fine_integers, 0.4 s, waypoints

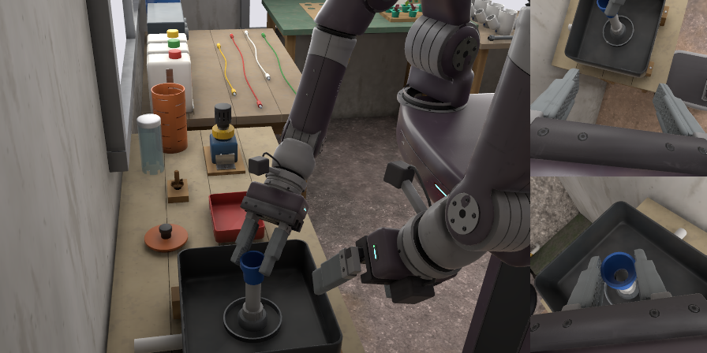R 443 58 161, 47 60 -65, 79 -62 0, 40. L 339 240 267, 31 -53 -79, -95 -12 -29, 94. Base. Camera 548 732 729, -15 -84 -51, -99 16 2
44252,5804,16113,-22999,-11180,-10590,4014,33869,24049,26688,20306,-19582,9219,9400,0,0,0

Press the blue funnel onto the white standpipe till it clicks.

44232,5823,18305,-23003,-11182,-10568,54,33800,24025,26739,20309,-19601,9221,9400,1,16,1
